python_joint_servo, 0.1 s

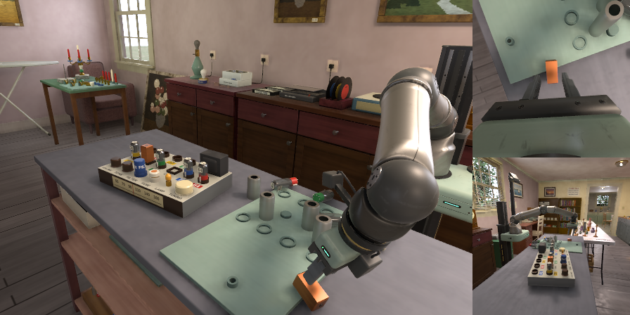R joints 1 66 28 45 132 -90 128, 715 23 85, -12 -42 -90, -97 26 0, 43. Torso joints 476. Base. Camera 1122 204 460, -67 -64 -37, -70 71 2
arm.servo_j([0.014, 1.147, 0.496, 0.786, 2.308, -1.563, 2.232])
arm.gripper.move(0.043)
torso.move(0.476)
base.move(0.000, 0.000, 0.000)

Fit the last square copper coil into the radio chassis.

arm.servo_j([0.014, 1.149, 0.496, 0.787, 2.307, -1.560, 2.233])
